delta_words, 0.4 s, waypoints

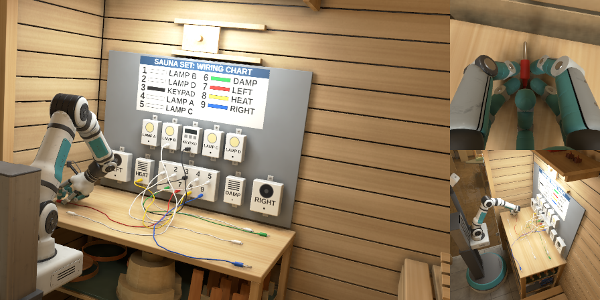R -595 591 1787, -66 74 13, 70 54 47, 24, tips 0 -24 147, 24 -8 147, 9 13 146, 13 -17 93, -14 -5 146. Base. Camera 609, 2 17 98, 99 -11 0

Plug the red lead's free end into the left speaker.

R right 0 close 9t500499501i500500500m492489497r500500500l512504496 B500500500
